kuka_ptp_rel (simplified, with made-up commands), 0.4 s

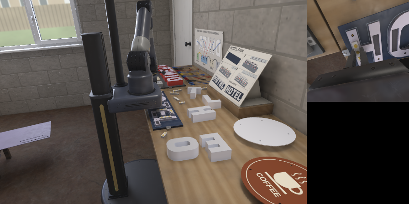R joints -71 47 116 0 17 70, 165 300 35, 0 0 -100, 1 -100 0, 15. Torso joints 565. Base. Camera 0 -1132 540, 10 92 -38, 99 -14 -7

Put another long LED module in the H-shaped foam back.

PTP_REL {A1 0.00, A2 -0.43, A3 0.04, A4 -0.14, A5 0.38, A6 0.12}
GRIP(29.8)
